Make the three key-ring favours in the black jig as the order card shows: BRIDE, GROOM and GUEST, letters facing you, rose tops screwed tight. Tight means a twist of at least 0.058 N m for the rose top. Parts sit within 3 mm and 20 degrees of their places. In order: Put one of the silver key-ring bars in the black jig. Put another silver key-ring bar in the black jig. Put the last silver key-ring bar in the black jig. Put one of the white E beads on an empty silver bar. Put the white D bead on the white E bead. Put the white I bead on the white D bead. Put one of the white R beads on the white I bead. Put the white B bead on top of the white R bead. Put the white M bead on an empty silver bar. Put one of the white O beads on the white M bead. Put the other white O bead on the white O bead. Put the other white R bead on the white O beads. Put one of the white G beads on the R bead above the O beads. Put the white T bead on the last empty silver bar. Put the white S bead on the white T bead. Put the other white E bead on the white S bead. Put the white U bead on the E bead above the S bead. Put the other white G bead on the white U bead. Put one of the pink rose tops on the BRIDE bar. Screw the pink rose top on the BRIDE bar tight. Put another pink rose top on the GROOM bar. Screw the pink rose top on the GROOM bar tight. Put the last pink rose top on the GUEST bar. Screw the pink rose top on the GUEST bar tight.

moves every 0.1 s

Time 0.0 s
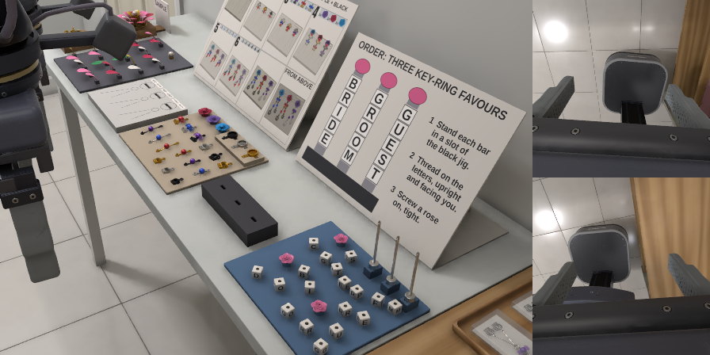C534 R452580344500600500542500409110e397506290 L423601424500600500542500409110e353508430

R499499500 L499499500
B504500500
B516502500
B531504500
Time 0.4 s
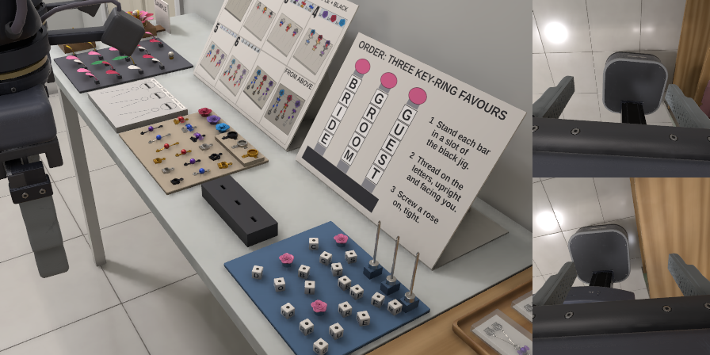C534 R455579346500600500542500409110e400506291 L426601426500600500542500409110e355508431

B543505501
B552506501
B557506501
B556506500
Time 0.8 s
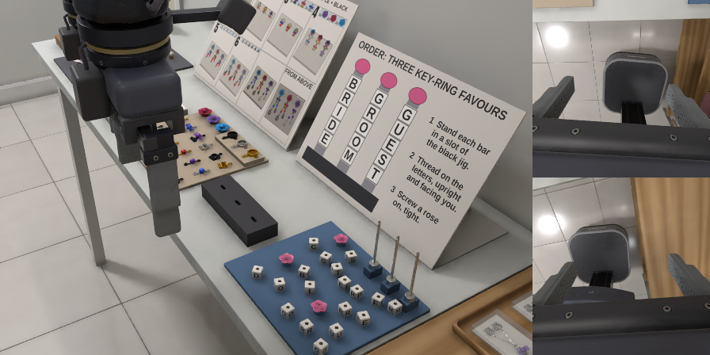C534 R476580359500600500542500409110e419506303 L446601439500600500542500409110e373508442

B551506500
B543505501
B529503501
B513502500
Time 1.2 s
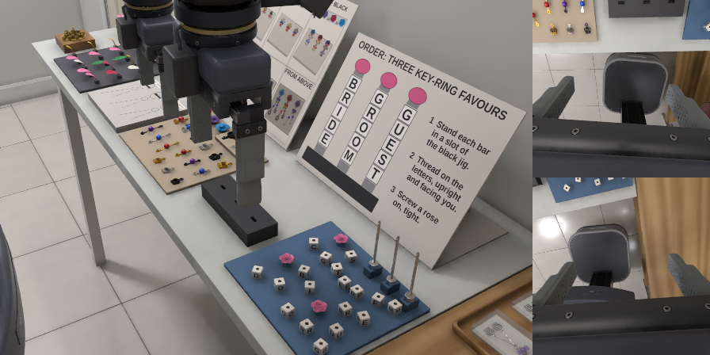C534 R489580368499600500542500409110e434506312 L460601447499600500542500409110e389508452

hold
hold
hold
hold
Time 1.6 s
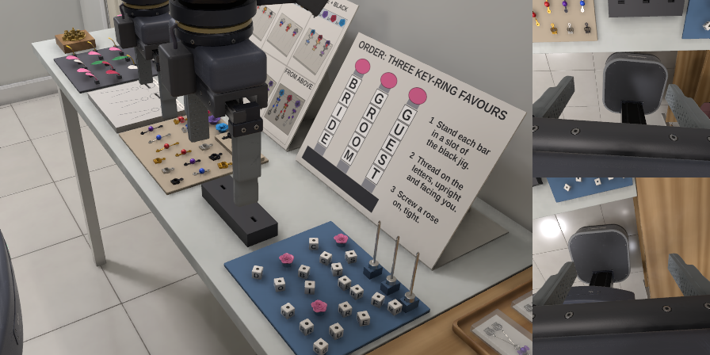C534 R489580368500600500542500409110e435506313 L460601447500600500542500409110e389508452

hold
hold
hold
R504504504500495500460 L491500500
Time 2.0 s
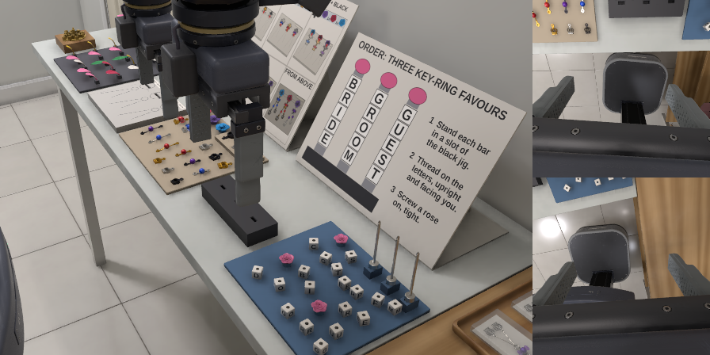C534 R489580368500600500543500410110e435506313 L459601447500600500542500409110e389508452

R511510510500489500460 L482500501
R519518517500481500460 L469499501
R525523523500475500500 L458499501
R528527526500471499460 L452499502
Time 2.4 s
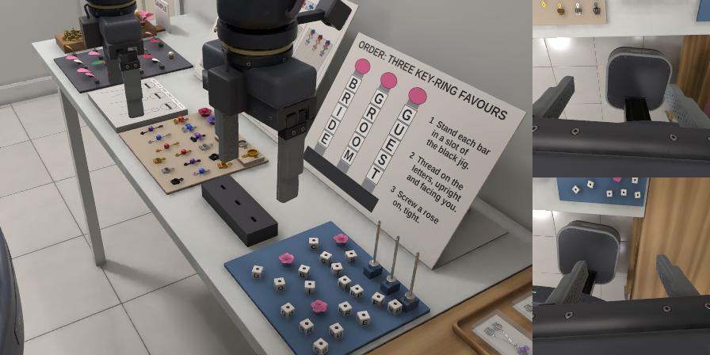C534 R497587375499600500565500424082e445508319 L448601447500600500542500409110e378506452

R530528527501470499460 L450499502
R530527526501470499460 L451500501
R530528526500470499460 L451500501
R530528526500470499460 L456499501
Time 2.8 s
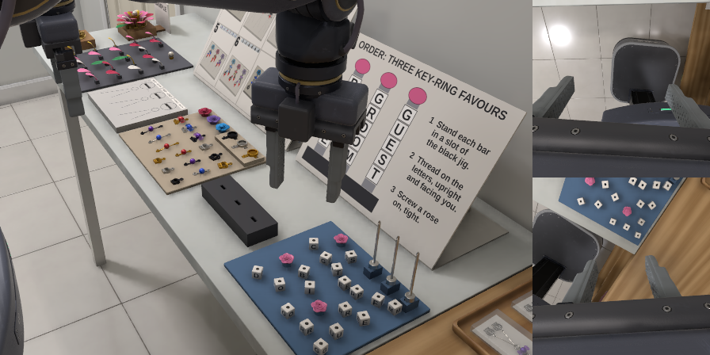C534 R512601388500600499594500465049e461516330 L424601448500600500542500409110e357506450

R531528527501469500464 L461499501
R530527526501470500500 L473500501
R531528526500470499500 L483500500
R531528527500470499500 L492499500
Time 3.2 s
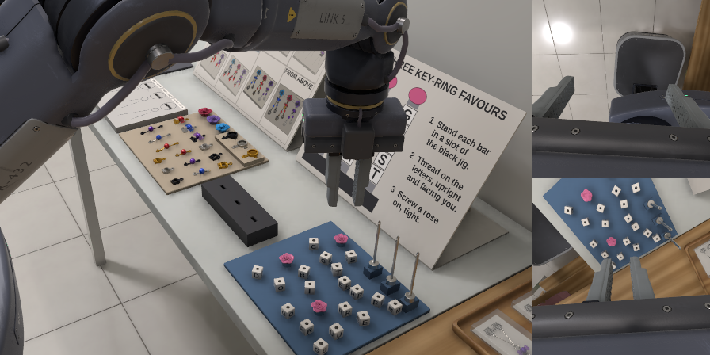C534 R523612398499600499600501504021e476530341 L414601449500600500542500409110e344508447

R530528526501470499500
R527525523501473499500
R524522520500476499500
R516514515500484499500
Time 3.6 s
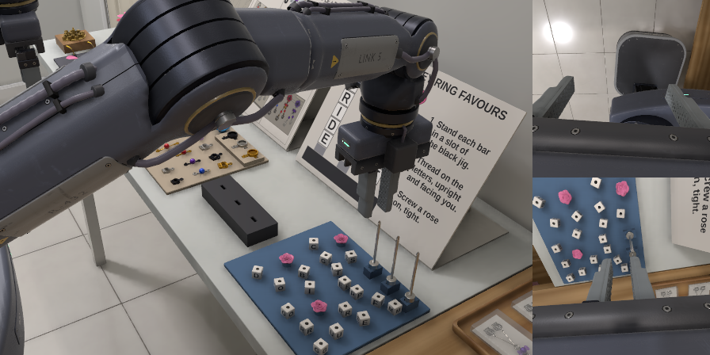C534 R536624409499600499589501546021e485546352 L414601449500600500542500409110e343508447

R510508509501490499500
R505503504501495499500
hold
hold
hold
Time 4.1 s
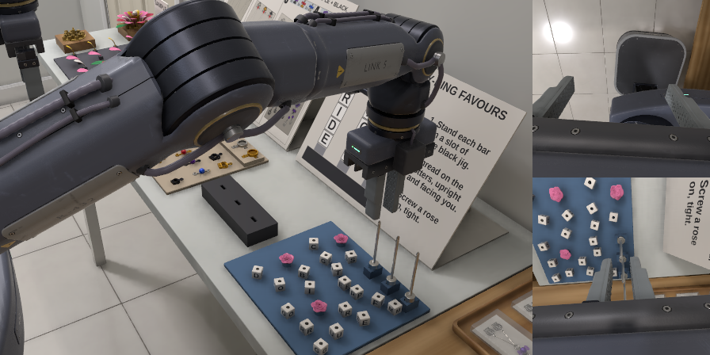C534 R538626411500600500585500552021e486550355 L414601449500600500542500409110e343508447

hold
hold
R499498499 L499499499
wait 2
R498499499
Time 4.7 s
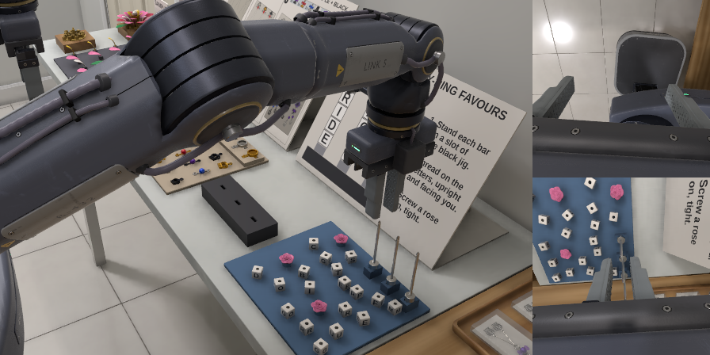C534 R538625411500600500585500552021e486550355 L414601449500600500542500409110e343508447

hold
R499500499
R500505499
R499512499
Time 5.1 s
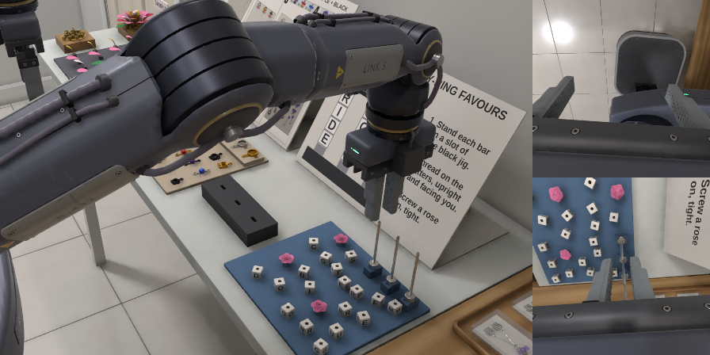C534 R538627411500600500585500552021e486550355 L414601449500600500542500409110e343508447

R499520499
R500525500500500500500
R499528499
R499525499
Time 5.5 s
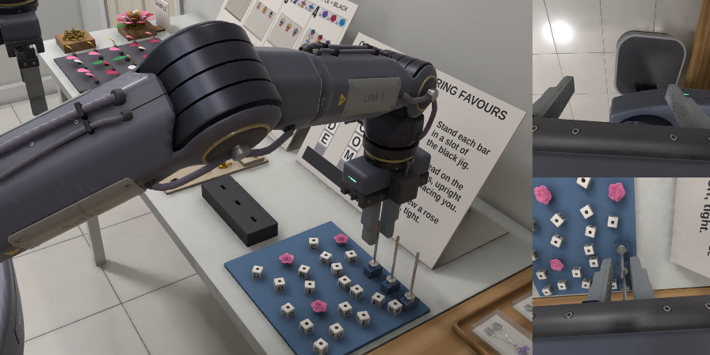C534 R538638411500600500585500552021e488554356 L414601449500600500542500409110e343508447

R499518499
R499511500
R499504500
hold
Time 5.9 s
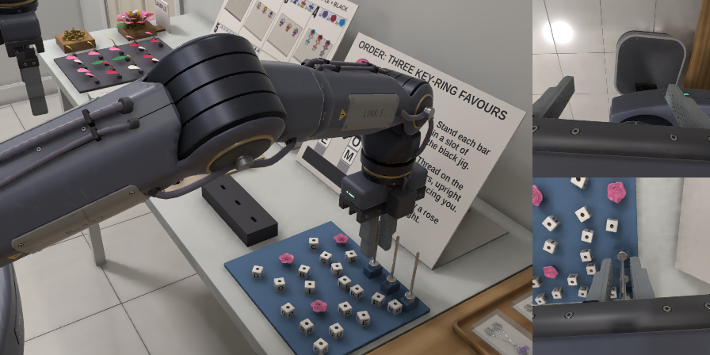C534 R538643411500600500585500552021e489557356 L414601449500600500542500409110e343508447

hold
R500499499500500500480
hold
hold
hold
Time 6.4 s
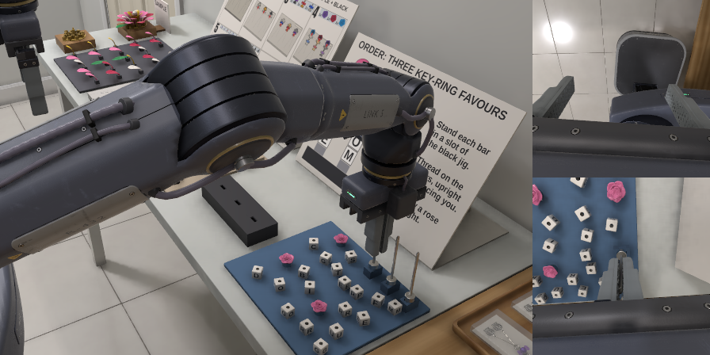C534 R538643411500600500585500552004e489557356 L414601449500600500542500409110e343508447

hold
hold
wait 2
R499492500
R497484501500501500500
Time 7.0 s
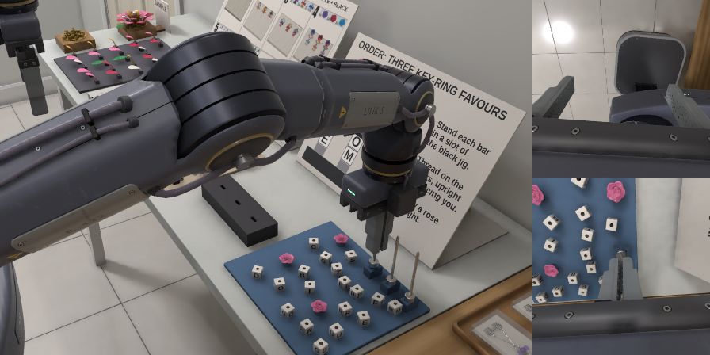C534 R538642411500600500585500552003e488557356 L414601449500600500542500409110e343508447

R487482509500509500500
R476485519500518500500
R468490525500524500500e490487512
R463493530500528500500
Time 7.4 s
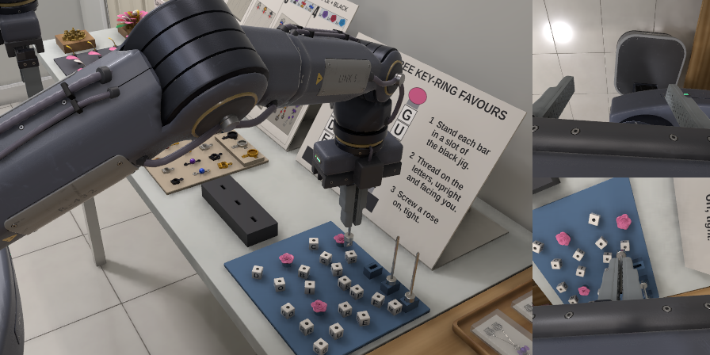C534 R527635420500600500597500526003e485551359 L414601449500600500542500409110e343508447

R460497533500530500500 L499499499
R460498532500531500500
R460499532500531500500
R460499532500531500500
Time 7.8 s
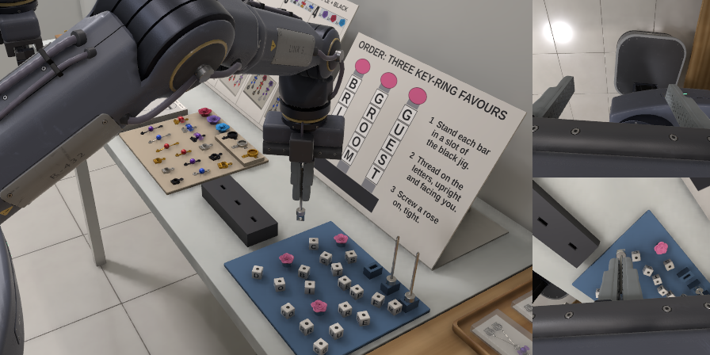C534 R513635432500600499599500486003e478546369 L414601449500600500542500409110e343509447

R460499533501531501500
R460499532501531500500
R460499532500531500500
R460499532500531500500
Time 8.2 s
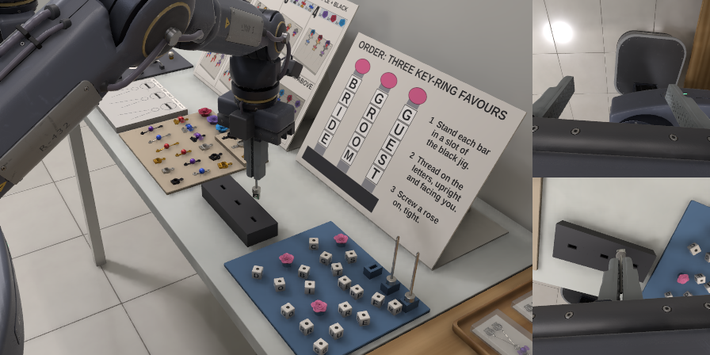C534 R495635447500600500582500443003e468544381 L414601449500600500542500409110e343509447

R464500529500529500500
R468499526501525500500
R477499518501518500500
R486499510500511500500
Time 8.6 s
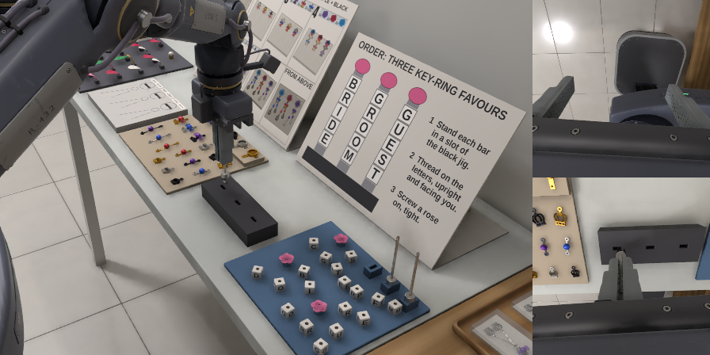C534 R482635458500600500556500417003e460544390 L414601449500600500542500409110e343508447

R494499504500505500500
R498499500
R499499499
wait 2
R500501498
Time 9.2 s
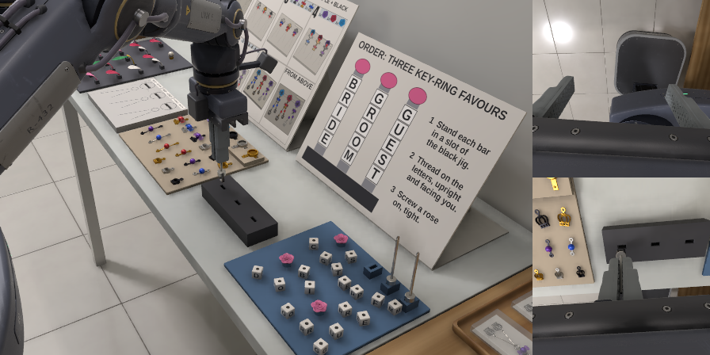C534 R480635459500600500553500415003e458545391 L414601449500600500542500409110e343508447

R501504498500501500500
R501505498
R500505499
R500505499
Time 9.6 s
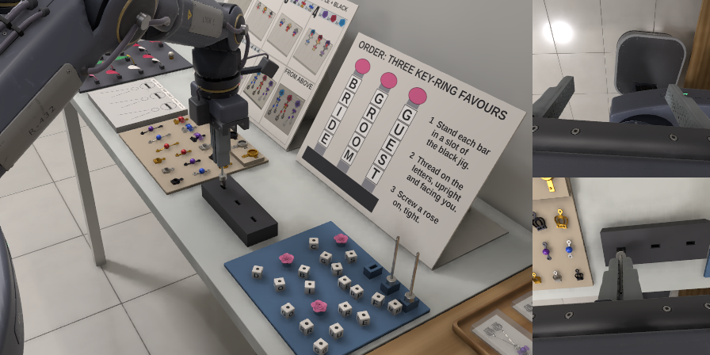C534 R481637459500600500552500414003e459546391 L414601449500600500542500409110e343508447

R500505499
R500505499
R499504499
R499504498
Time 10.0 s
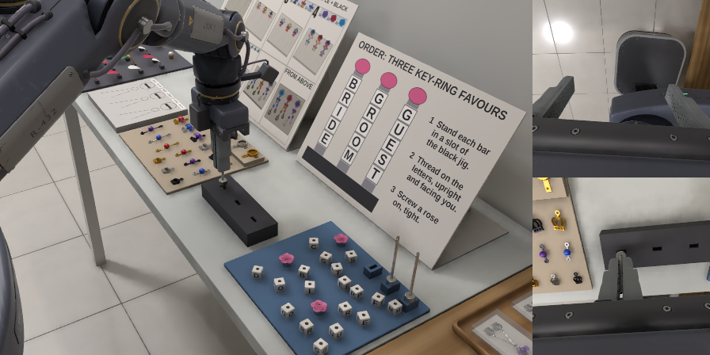C534 R481639459500600500552500414003e459547392 L414601449500600500542500409110e343508447

R499505499
R500504499
hold
hold
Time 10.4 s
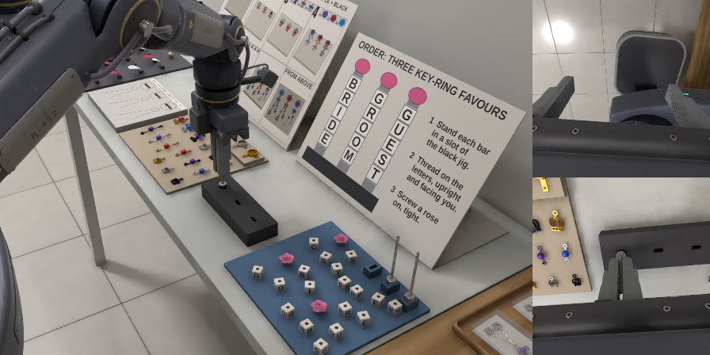C534 R481641459500600500552500414003e459548392 L414601449500600500542500409110e343508447

R500500499500500500517
R500499499
R500490499
R500478499501500500500
R499462498501499500500e500484489
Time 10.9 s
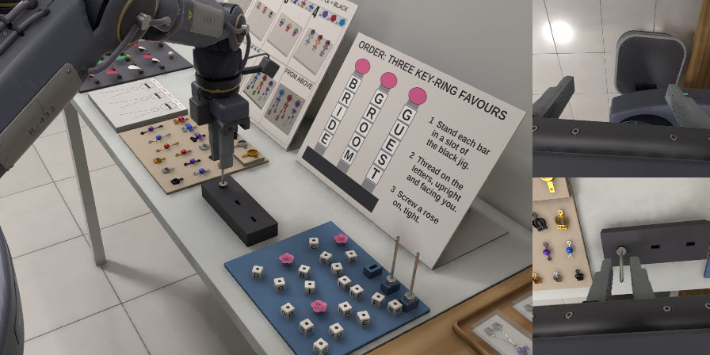C534 R481637459500600500552500414020e459546391 L414601449500600500542500409110e343508447

R502453496500497500500
R515458486500490500500
R526472474500481500500
R536488465500474500500
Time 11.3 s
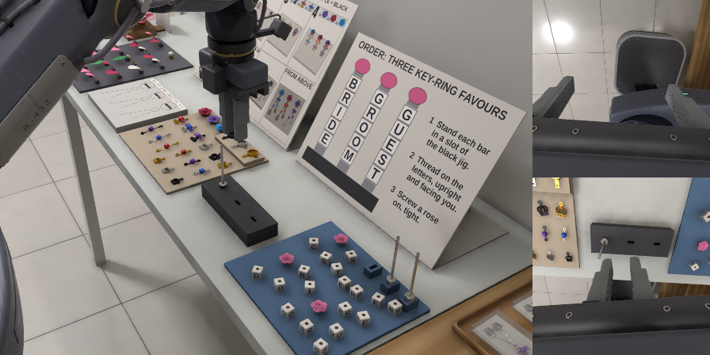C534 R489619452500600500568500427020e461538383 L414601449500600500542500409110e343509447

R539500463500471500500
R540504462500471500500
R541504461500470500500
R541504462500470500500
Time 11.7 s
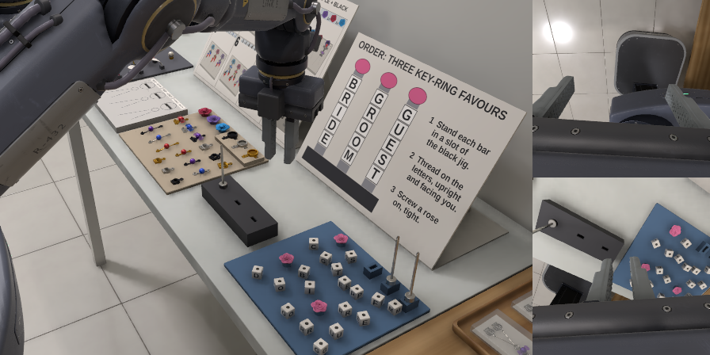C534 R507621436500600500593501463020e471538371 L414601449500600500542500409110e343509447

R541505461500469500500
R541505461500470499500
R541504462500470499500
R540504462500470500500
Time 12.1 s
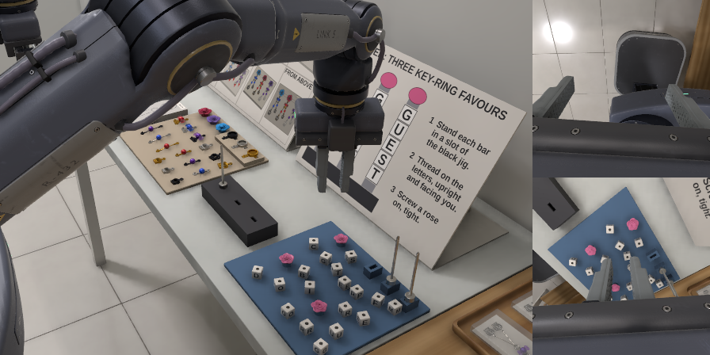C534 R525623420500600500600500508020e480542360 L414601449500600500542500409110e343509447

R540505462500470500500
R539505464500472500500
R533503469500475499500
R524502477500482499500
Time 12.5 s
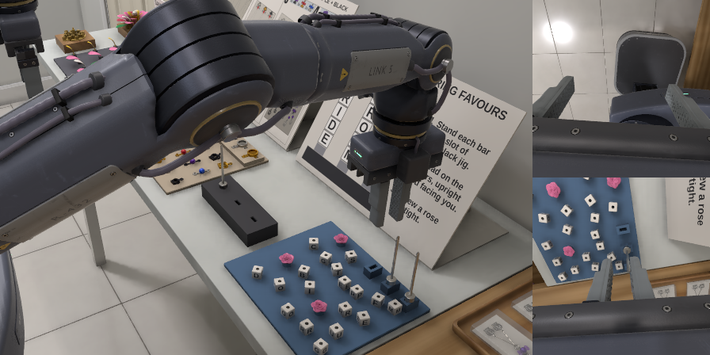C534 R539625407499600500590500543020e486548352 L414601449500600500542500409110e343509447

R514501485500488499500
R506500493
hold
hold
hold
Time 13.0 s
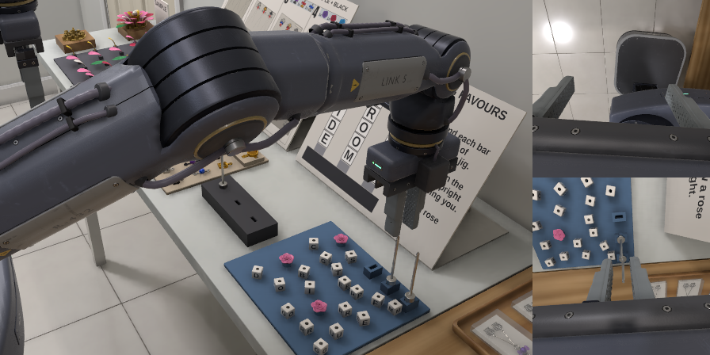C534 R544626403500600500585500552020e487550350 L414601449500600500542500409110e343509447

hold
R498509501
R498519501
R498529500
